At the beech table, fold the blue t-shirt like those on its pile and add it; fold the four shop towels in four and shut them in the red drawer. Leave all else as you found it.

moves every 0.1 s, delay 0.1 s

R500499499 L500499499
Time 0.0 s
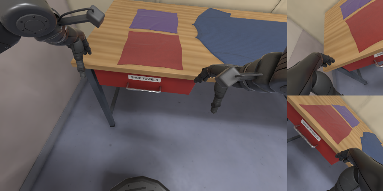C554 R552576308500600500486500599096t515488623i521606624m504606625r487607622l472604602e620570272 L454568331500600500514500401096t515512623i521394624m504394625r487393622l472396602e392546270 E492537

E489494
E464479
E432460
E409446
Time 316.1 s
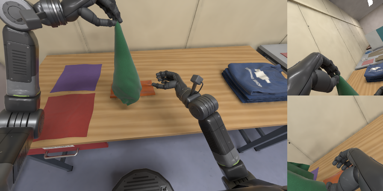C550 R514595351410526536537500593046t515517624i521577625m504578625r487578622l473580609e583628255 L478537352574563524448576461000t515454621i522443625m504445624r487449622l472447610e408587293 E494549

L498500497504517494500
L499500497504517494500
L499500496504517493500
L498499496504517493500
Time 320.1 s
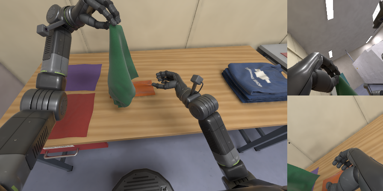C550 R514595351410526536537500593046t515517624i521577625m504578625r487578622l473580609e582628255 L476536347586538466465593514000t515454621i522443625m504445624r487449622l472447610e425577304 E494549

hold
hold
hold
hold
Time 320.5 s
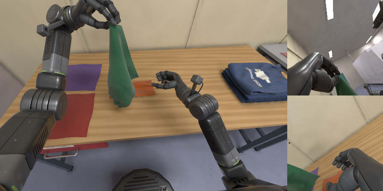C550 R514595351410526536537500593046t515517624i521577625m504578625r487578622l473580609e582628255 L476536347586538466465593514000t515454621i522443625m504445624r487449622l472447610e425577304 E494549

hold
hold
hold
hold
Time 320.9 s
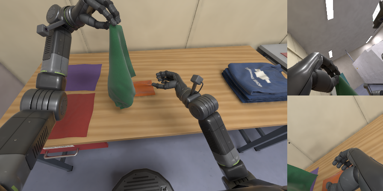C550 R514595351410526536537500593046t515517624i521577625m504578625r487578622l473580609e582628255 L476536347586538466465593514000t515454621i522443625m504445624r487449622l472447610e425577304 E494549

hold
hold
hold
hold
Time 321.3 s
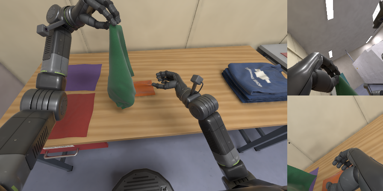C550 R514595351410526536537500593046t515517624i521577625m504578625r487578622l473580609e582628255 L476536347586538466465593514000t515454621i522443625m504445624r487449622l472447610e425577304 E494549

hold
hold
hold
hold
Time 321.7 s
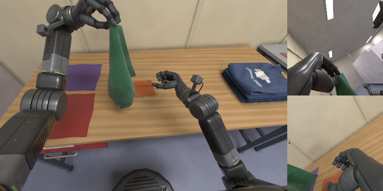C550 R514595351410526536537500593046t515517624i521577625m504578625r487578622l473580609e582628255 L476536347586538466465593514000t515454621i522443625m504445624r487449622l472447610e425577304 E494549

hold
R498499501501499500500
R495499505501498500500i500499500m500499500r500499500l500499500
R491499510502496501500
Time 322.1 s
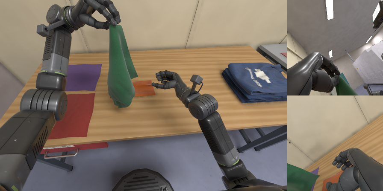C550 R514595351410526535536499593046t515517624i521577625m504578625r487578622l473580609e583627255 L476536347586538466465593514000t515454621i522443625m504445624r487449622l472447610e425577304 E494549

R487499514502494502500t500501500
R483500516503492502500m500499500
R481500517504491503500r500499500l500499500
R479500515504491503500t500505500i500497500m500499500
